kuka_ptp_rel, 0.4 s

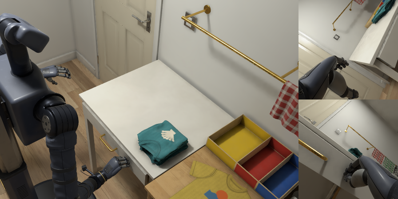R joints -18 24 -40 75 54 63 -31, 371 -200 721, 87 1 -50, 50 0 87, 0, tips 14 41 124, 22 50 125, 4 50 125, -13 50 121, -28 53 109. L joints 48 94 -117 115 -96 -46 141, 355 394 874, 62 0 -79, -68 50 -53, 83, tips 15 3 124, 21 -96 125, 4 -96 125, -12 -96 122, -28 -97 106. Torso joints 753. Base. Camera -204 -979 2095, 49 53 -69, 77 -63 6

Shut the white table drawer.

R: PTP_REL {A1 0.78, A2 -0.18, A3 0.20, A4 -0.34, A5 0.12, A6 -0.66, A7 0.10}
